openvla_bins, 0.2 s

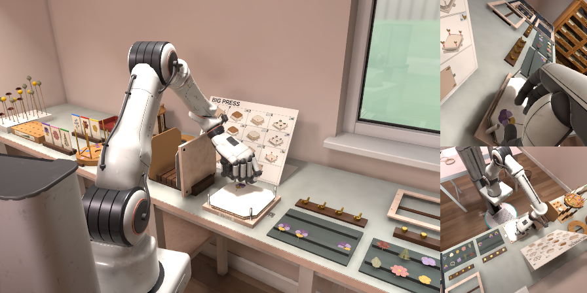R 72 131 1256, 4 93 37, 82 18 -54, 25, tips 23 34 154, 24 99 156, 9 62 105, -14 57 94, -30 55 85. Base. Camera 664, -2 -92 -39

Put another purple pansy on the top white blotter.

134 112 110 128 129 128 48 128 128 128 128 128 128 128 128 128 128 128 128 128 128 128 128 128 128
